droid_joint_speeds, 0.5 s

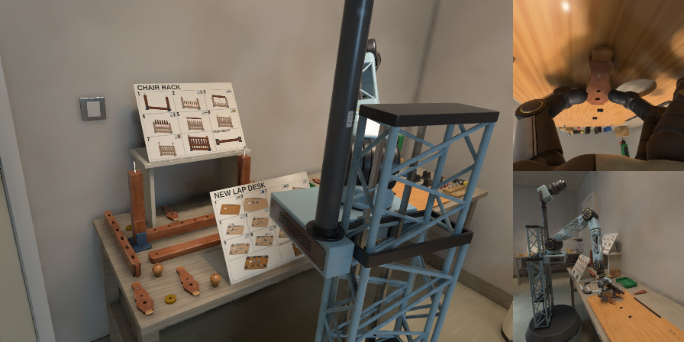R joints 29 54 -17 115 -4 -14 -50, 532 -507 763, 22 -43 -87, 94 33 7, 33, tips 0 -30 157, 30 127 155, 0 26 160, -30 122 160. Torso joints 532. Base. Camera -628 640 1469, 85 -38 -35, -39 -92 6

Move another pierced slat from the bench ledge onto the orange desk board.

[-0.02, -0.15, 0.01, 0.09, 0.03, 0.05, 0.05, 0.69, 0.000, -0.012, 0.000, 0.000, -0.002, 0.002, 0.000, 0.015, 0.000, 0.000, 0.001, 0.002, 0.000, 0.000, 0.000, 0.000]
